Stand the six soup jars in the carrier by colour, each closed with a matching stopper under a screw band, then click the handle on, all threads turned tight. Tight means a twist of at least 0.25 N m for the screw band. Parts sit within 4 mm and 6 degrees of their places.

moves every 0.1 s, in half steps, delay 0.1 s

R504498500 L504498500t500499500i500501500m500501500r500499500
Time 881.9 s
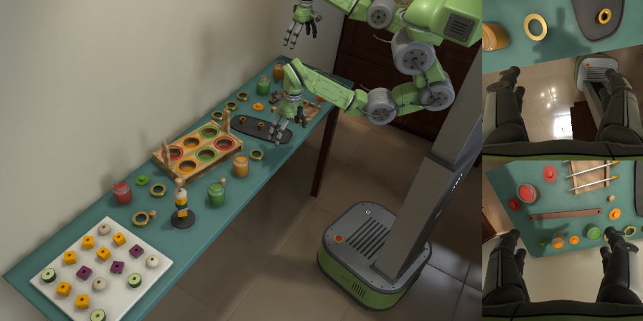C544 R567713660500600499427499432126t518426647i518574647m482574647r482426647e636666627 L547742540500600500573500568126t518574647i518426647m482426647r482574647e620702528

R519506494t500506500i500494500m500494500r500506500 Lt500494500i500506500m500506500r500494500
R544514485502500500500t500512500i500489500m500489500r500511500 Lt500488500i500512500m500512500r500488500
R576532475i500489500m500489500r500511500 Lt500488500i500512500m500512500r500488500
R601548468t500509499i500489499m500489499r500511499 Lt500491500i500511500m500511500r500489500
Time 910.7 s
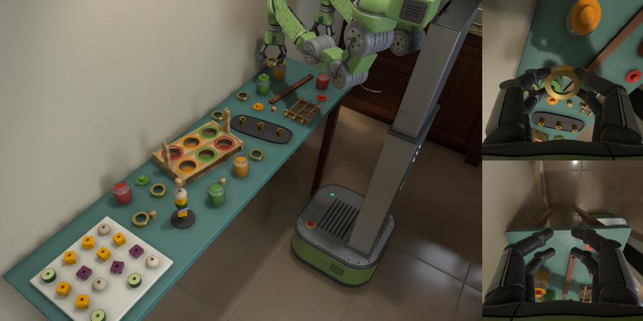C544 R602744719500600500581500441026t518479647i518521646m482521646r482479646e642697654 L541742666500600499600500496035t520525645i518474645m482471646r482529646e576690596

L554508584502414500500i502544477m502547475r502453475
L540508568502432502500i502544477m502547475r502453475
L525506543502456502500i502544477m502547475r502453475e504486536
L513502523504474500500i502544477m502547475r502453475
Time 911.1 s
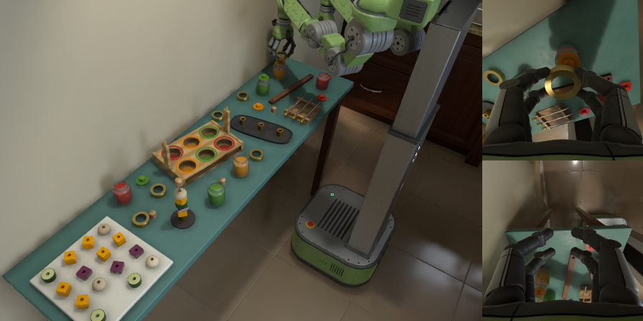C544 R602744719499600500581500441026t518479647i518521646m482521646r482479646e642697654 L551744683500600499587501549035t520525645i518474645m482471646r482529646e578681609

L505500507504488500500i502544477m502547475r502453475
L502498502502494500500i502544477m502547475r502453475
L502500498t497472488i502544477m502547475r502453475
Li502544477m502547475r502453475
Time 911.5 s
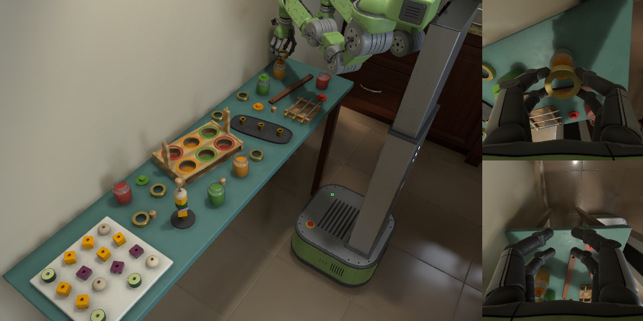C544 R602744719500600500581500441026t518479647i518521646m482521646r482479646e642698654 L552745685500600500582500557035t520525645i518474645m482471646r482529646e579680612

Li502544477m502547475r502453475
Li502544477m502547475r502453475
L500500496i502544477m502547475r502453475
Re498498502 L496516500i502544476m502547474r502453474e495512507
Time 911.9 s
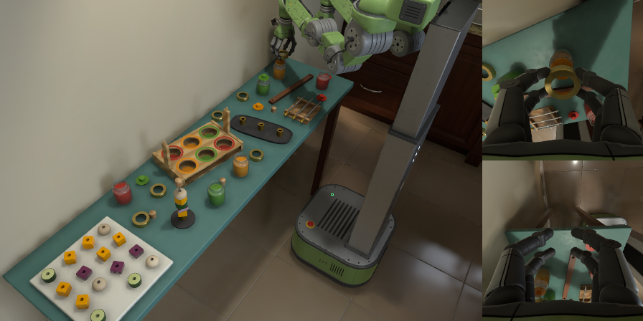C544 R602744719499600500581500441026t518479647i518521646m482521646r482479646e642698654 L552745685500600500582500557035t520525645i518474645m482471646r482529646e579680612

L493532505i503544476m502547474r502453474
L493544505i503544477m503547474r503453475
L496542500i503544477m503547474r503453475
L502534496i503544477m503547474r503453475
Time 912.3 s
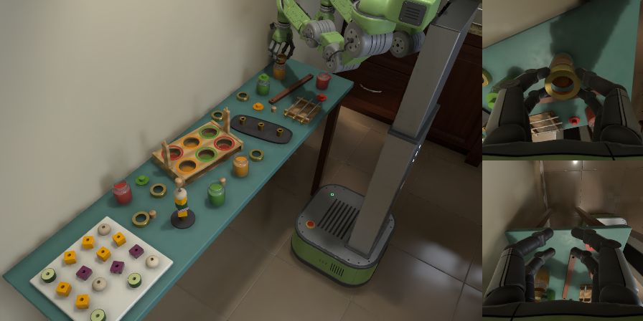C544 R602744719499600500581500441026t518479647i518521646m482521646r482479646e642698654 L551752686500600500582500557035t520525645i518474645m482471646r482529646e578683614

L502520496i503544477m503547474r503453474
L502514496i503544477m503547474r503453474
L501516494i503544477m503547474r503453474
Li503544476m503547474r503453474
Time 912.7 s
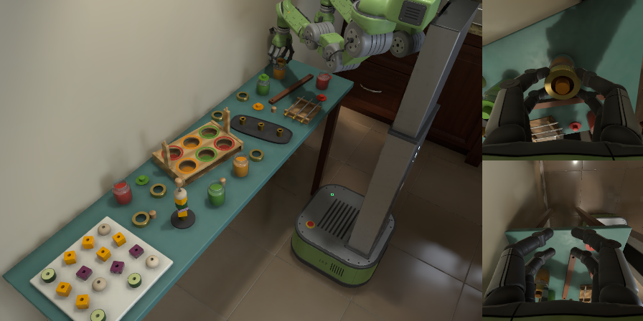C544 R602744719499600500581500441026t518479647i518521646m482521646r482479646e642698654 L551756686500600500582500557036t519525645i518474645m482471646r482529645e578685614

L501510494i503544477m503547475r503453475
Li503544477m503547475r503453475
Li503544477m503547475r503453475
L501510494500506500500i503544477m503547475r503453475
L501510494500532500500i503544477m503547475r503453475
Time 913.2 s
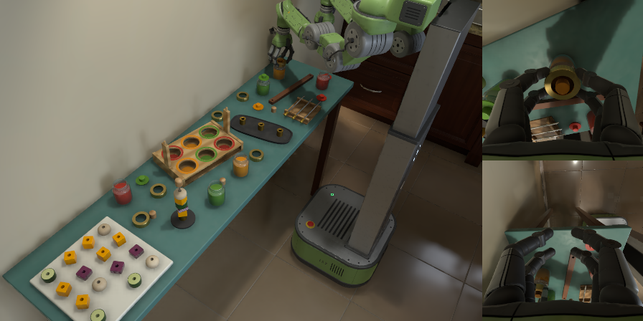C544 R602744719499600500581500441026t518479647i518521646m482521646r482479646e642698654 L551756686500600500582500557036t519525645i518474645m482471646r482529645e577685614

L501512494500564500500i503544477m503547475r503453475
L501512494498594500500i503544477m503547475r503453475
L501512494498610500500i503544477m503547475r503453475
L501512494500618500500i503544477m503547475r503453475
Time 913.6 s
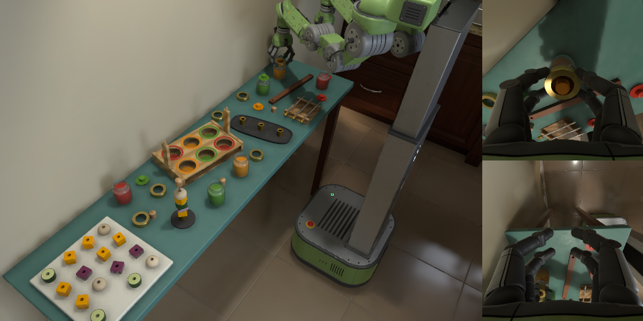C544 R602744719499600500581500441026t518479647i518521646m482521646r482479646e642698654 L551756686500600500598500521036t519525645i518474645m482471646r482529645e577686614

L499512494500620500500i503544477m503547475r503453475
L499512494500620500500i503544477m503547475r503453475
L499512494500620500500i503544477m503547474r503453475
L497512494500618500500i503544477m503547474r503453475
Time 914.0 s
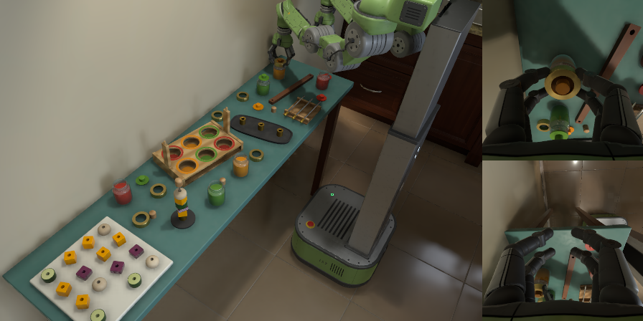C544 R603744718499600500581501441026t518479647i518521646m482521646r482479646e642698654 L552757686500600500581500442036t519525645i518474645m482471646r482529645e578689614

L497512494500620500500i503544477m503547474r503453475
L497512494500620500500i503544477m503547475r503453475
L498512496500620500500i504544477m503547475r503453475
L498512496500618502500i504544477m503547475r503453475
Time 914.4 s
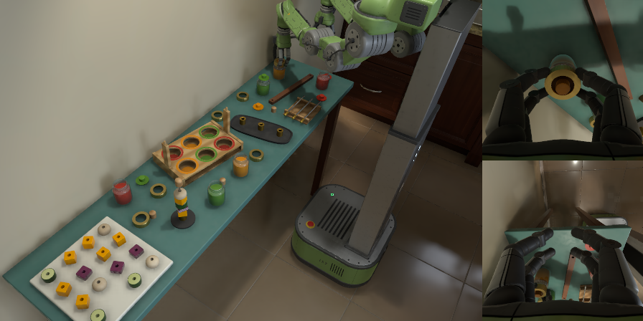C544 R603744718499600500581501441026t518479647i518521646m482521646r482479646e642698654 L552757686500600500511500401036t519526645i518474645m482471646r482529645e578691614

L498512496500618500500i504544477m503547474r504453475
L498512496500618500500i504544477m504547474r504453475
L498512496500620500500i504544477m504547475r504453475
L500512496500620500500i504544477m504547475r504453475
